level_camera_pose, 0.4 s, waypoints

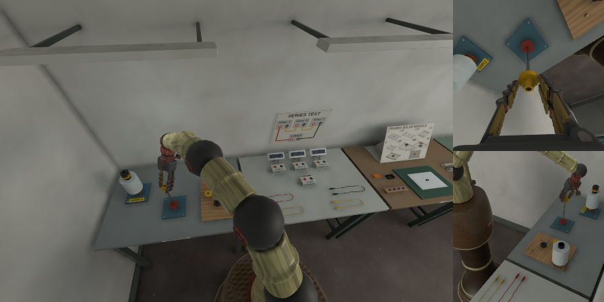R -342 839 520, -21 91 -37, 86 0 -51, 48. Camera 1103, 0 73 69, 100 0 0
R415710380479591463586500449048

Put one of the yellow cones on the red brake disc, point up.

R415746380479591463586499449039
